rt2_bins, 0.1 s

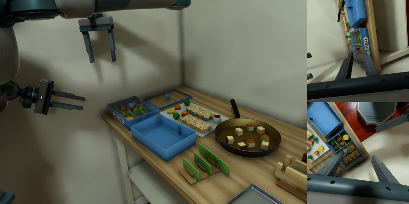R 471 -236 317, 0 0 -100, 9 100 0, 88. L 375 -138 157, 42 -79 -44, -25 37 -89, 30. Base. Camera -441 -532 512, 91 10 -41, 7 -99 -9

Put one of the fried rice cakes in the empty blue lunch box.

0 126 115 121 128 128 108 121 128 128 128 128 128 128 195 128 128 128
